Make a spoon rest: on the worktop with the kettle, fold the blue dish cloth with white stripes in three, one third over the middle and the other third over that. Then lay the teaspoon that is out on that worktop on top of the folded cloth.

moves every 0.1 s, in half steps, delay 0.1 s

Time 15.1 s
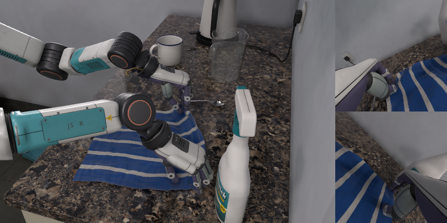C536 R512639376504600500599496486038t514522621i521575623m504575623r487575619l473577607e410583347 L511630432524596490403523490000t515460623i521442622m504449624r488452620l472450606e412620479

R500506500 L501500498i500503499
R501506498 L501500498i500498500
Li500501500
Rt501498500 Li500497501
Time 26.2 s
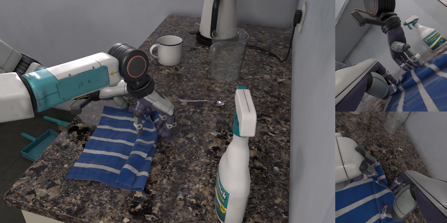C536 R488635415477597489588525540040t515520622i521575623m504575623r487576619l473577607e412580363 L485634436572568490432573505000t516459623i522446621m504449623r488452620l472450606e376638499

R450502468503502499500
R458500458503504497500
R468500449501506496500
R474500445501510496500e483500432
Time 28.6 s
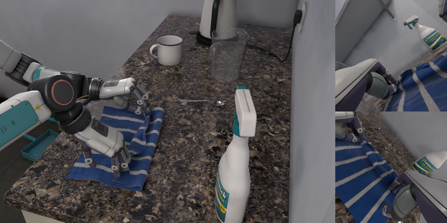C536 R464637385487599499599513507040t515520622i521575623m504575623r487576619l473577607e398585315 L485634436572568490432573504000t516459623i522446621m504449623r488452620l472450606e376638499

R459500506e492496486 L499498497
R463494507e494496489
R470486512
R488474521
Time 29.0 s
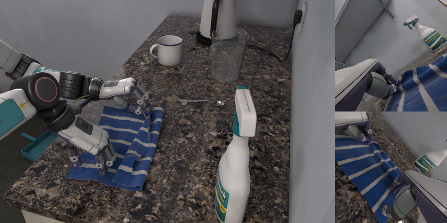C536 R455636386487599499599513506040t515520622i521575623m504575623r487576619l473577607e397584312 L485634436572568490432573505000t516459623i522446621m504449623r488452620l472450606e377638499

R508464529 L499500502
R529468530
R543478527
R530488516
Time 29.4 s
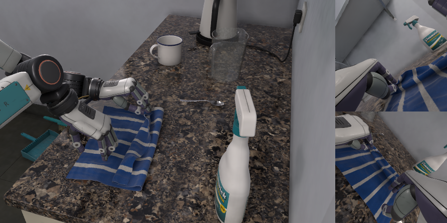C536 R459630392487599499599514506040t515520622i521575623m504575623r487576619l473577607e400582316 L485634436572568490432573505000t516459623i522446621m504449623r488452620l472450606e376638499

R510494506
hold
hold
R511500511501500498500t500502500i500498500m500498500r500499500l500498500
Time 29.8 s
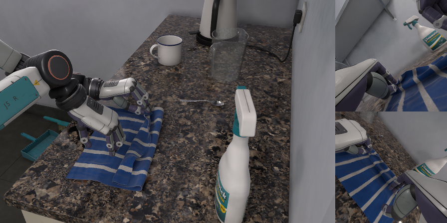C536 R461629393486599499599514506040t515520622i521575623m504575623r487576619l473577607e402581320 L485634436572568490432573505000t516459623i522446621m504449623r488452620l472450606e376638499

R523498524501500496500t500505500i500495500m500495500r500496500l500495501 L498498499
R537496538501498492500t500505500i500495500
R548498548500498489500t500505500i500495500m500495500r500496500l500495500 L500500500
R558498556501498487500t500503499i500498500m500499500r500496500l500497500e524496561 L500500500
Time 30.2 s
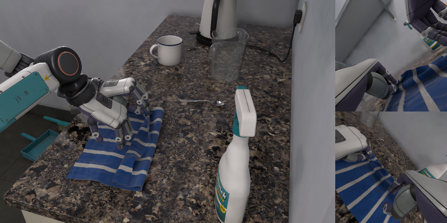C536 R468629400490600499599510508031t515524622i521570623m504571623r487572619l473573608e404581325 L485634436572568490432573504000t516459623i522446621m504449623r488452620l472450606e376638499

R562496560501498487500t500509497i500495499m500498499e525492569 L500498500
R566494564501498485500t500499500i500499500m499500500r500499500e523496575
R562500562501498485500t500504500i500497500m500498500r500499500e518500576
R545514549502498490500t501509498i500494499m500497499
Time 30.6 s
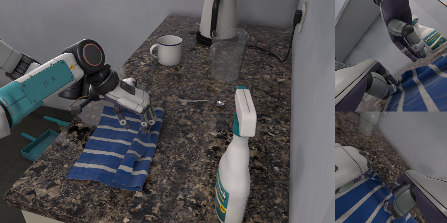C536 R484628414501600500600500509024t515529621i521567623m504569623r487569619l473570608e410580344 L485634436572569490432573505000t516459623i522446621m504449623r488452620l472450606e376638498

R526528532500498494500t500498501i500501500m500499500 L497498501
R511534515t499495501
R504528506501500496500i500505501m500501501
R499516502
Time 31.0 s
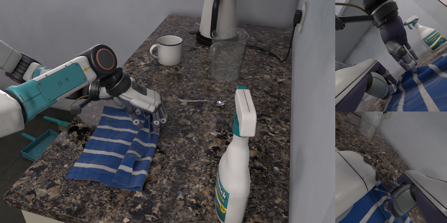C536 R488634419503600500599497510023t515529622i521567623m504568623r487568619l473570608e411583350 L485634436572568490432573505000t516459623i522446621m504449623r488452620l472450606e376638499

hold
hold
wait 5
Rt500503500i500494499m500496500r500498501l500497500
R498498499t500505500i500493499m500495500r500496501l500495500
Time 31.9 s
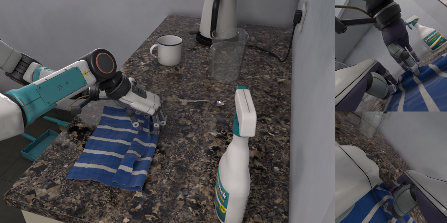C536 R487635419504600500599496510026t515527622i521568623m504568623r487568619l473570608e411584350 L485634436572568490432573505000t516459623i522446621m504449623r488452620l472450606e376638499

Rm500495500r500496500
Rt500504500m500495500r500494500l500495500
Rt500504500i500498500m500495500r500494500l500495500
Rm500495500r500495500l500495500
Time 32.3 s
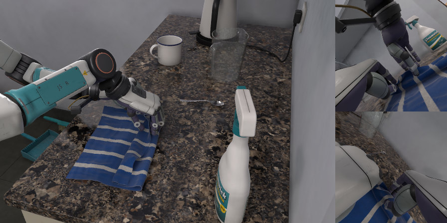C536 R487635419504600500599496510013t515533622i521561622m504561623r487562620l472564608e411584350 L485634436572568490432573505000t516459623i522446621m504449623r488452620l472450606e376638499

Rt500504500m500495500r500494500l500495500
Ri500498500m500495500r500494500l500494499
Rt500504500i500496499m500494500r500494500l500494499
Rt500504500i500496499m500494500r500494500
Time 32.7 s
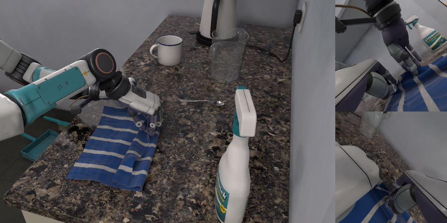C536 R487635419504600500599496510005t515537622i521559622m504555623r487555620l472557607e411584350 L485634436572568490432573505000t516459623i522446621m504449623r488452620l472450606e376638499

Rt500504500i500497499m500494500r500494500l500499500
Rt500504500
Rt500505500i500503501
Rt500505500l500497499
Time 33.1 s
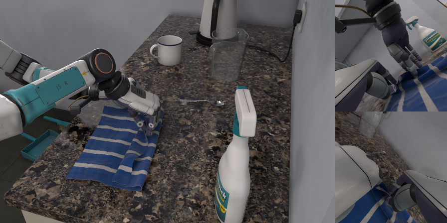C536 R487635418504600500599496510000t515540622i521556621m504550624r487548620l472555607e410584349 L485634435572568490432573505000t516459623i522446621m504449623r488452620l472450606e376638499

Rt500506500l500496499
Rt499506499i500499500l500496499
Ri500496499
Rt499505499
Rt499502499i500496499
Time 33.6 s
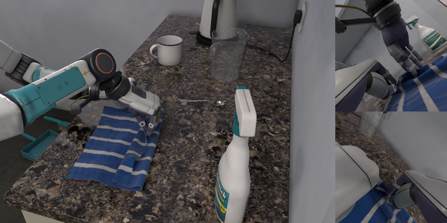C536 R487635419504600500599496510000t516543623i521558622m504551625r487548620l472550606e411584349 L485634436572568490432573505000t516459623i522446621m504449623r488452620l472450606e376638499

hold
hold
Ri500496499
hold
Ri500496499
Ri500496499
Ri500496499
Ri500495499
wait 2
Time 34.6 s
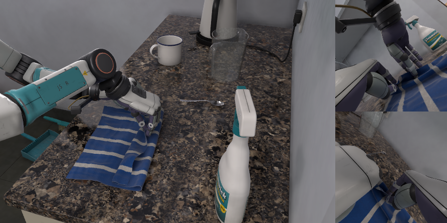C536 R487635419504600500599496510000t515541624i521554621m504550624r487548620l472550606e411584349 L485634436572568490432573505000t516459623i522446621m504449623r488452620l472450606e376638499

Rt500508497i499498499m500496498
Rt501515494i499494498m501494497
R497498501t502521490i499490497m501492496 L497498501
Rt502522489
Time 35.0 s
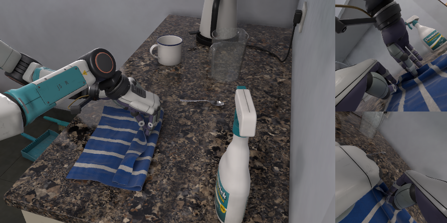C536 R487635419504600500599496510000t515542623i521555621m504550624r487548620l472550606e411584350 L485634436572568490432573504000t516459623i522446621m504449623r488452620l472450606e376638499

L501500498
Rt502521490
R498498499 L501498498
hold
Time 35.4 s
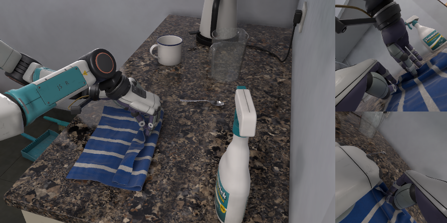C536 R487635419504600500599496510000t515542623i521554621m503549624r487548620l472550606e411584350 L485634436572568490432573505000t516459623i522446621m504449623r488452620l472450606e376638499

hold
R497498503 L497500501
hold
R497496503
R496492500
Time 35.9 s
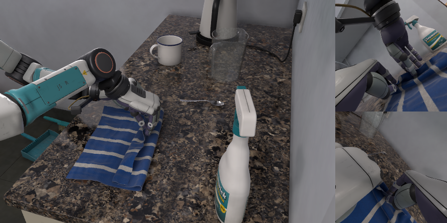C536 R487635419504600500599496510000t515542623i521554621m503549624r487548620l472550606e411584350 L485634436572568490432573505000t516459623i522446621m504449623r488452620l472450606e376638498

R491482501 L502494501499500502500
R486472503 L507488498500500506500
R483464504 L510486497502500511500
R489458502 L511486498503500514500
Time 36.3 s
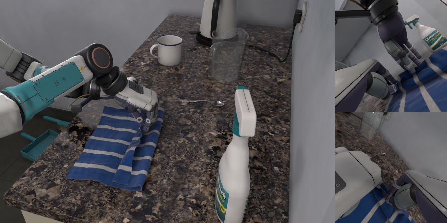C536 R485632420504600500599496510000t515542623i521554621m503549624r487548620l472550606e411583348 L486633436571570490430571504000t516459623i522446621m504449623r488452620l472450606e378637499

R496456500 L511484500501500513500
R503460499 L511484500501500513500
R507468498 L511486498502500511500e532476506
R505478498 L513486499502500511500e533476504
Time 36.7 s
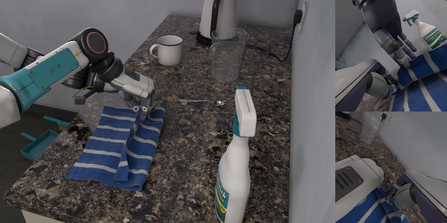C536 R484623420504600500599496510000t515542623i521554621m503549624r487548620l472550606e411579348 L488630435563577491423564505000t516459623i522446621m504449623r488452620l472450606e385633500

R501486498 L508488501503500510500e523484502
R500494500
L502500501499500502500
L499500502
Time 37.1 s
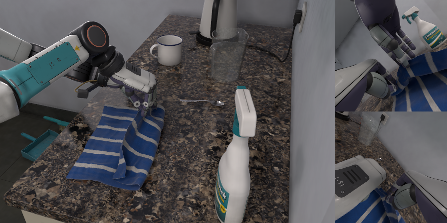C536 R485620419504600500599496510000t515542623i521555621m503549624r487548620l472550606e411577348 L490628435558581492419559506000t516459623i522446621m504449623r488452620l472450606e390630500

hold
R501498498501500498500 L502500501501504498500
R503500499501498492500 L504502501501510498500
R501502496503496482500e498502478 L506502502501516496500
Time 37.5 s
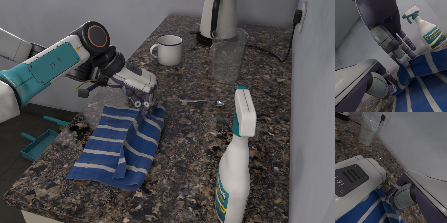C536 R485620420504600500599495510000t515542623i521554621m503549624r487548620l472550606e411578348 L490628435558581491420559507000t516459623i522446621m504449623r488452620l472450606e390629501

R500504496504496474500 L508502501500522494500
R498508495503494469500 L510502502501528492500
R494512498503494469500 L509502504501530492500
R489514500505496470500 L509502505499530491500
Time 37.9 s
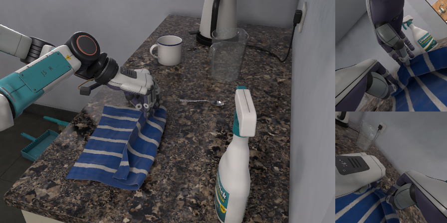C536 R486622419525597503596475514000t515542623i521554621m503549624r487548620l472550606e410582340 L492629435559578481425562522000t516459623i522446621m504449623r488452620l472450606e389623509

R480520501505496470500 L507506505497530490500
R474526501506498468500 L503508503497530492500
R471530502506498468500 L499510504497528492500
R471532502506498468500e480550484 L496510505497528492500
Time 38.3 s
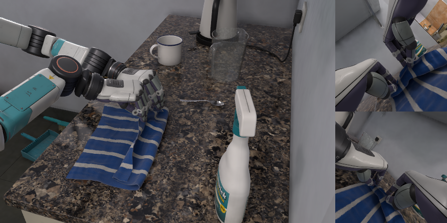C536 R483627420547588508587453514000t515543623i521555621m503549624r487548620l472550606e406592335 L493630435558574467435567537000t516459623i522446621m504449623r488452620l472450606e389615516

R474534501506500468500e479550488 L493514506496530494500
R476532501504500472500 L493512506497528497500
R480528501502500477500 L493512506499522497500
R485522501503500482500 L495510507499516497500
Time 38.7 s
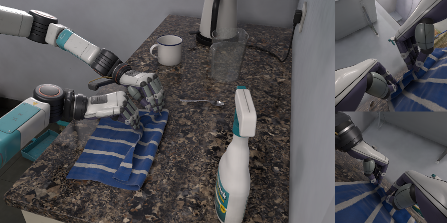C536 R479632420563577511576436513000t515543623i521555621m503549624r487548620l472550606e403600334 L492633435553571455446570546000t516459623i522446621m504449623r488452620l472450606e392606520

R487516499503500486500 L495508507500512500500
R493510497501500492500 L498502506500508500500
L500500504500504500500
L501500503
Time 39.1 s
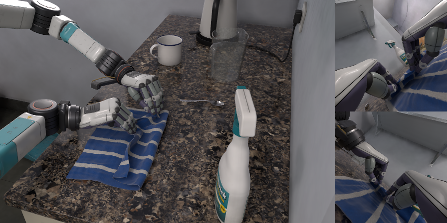C536 R476636421571569513568428512000t515543623i521555621m503549624r487548620l472550606e400606334 L490635436549571449451571551000t516458623i522446621m504449623r488452620l472450606e394599521

hold
hold
hold
hold
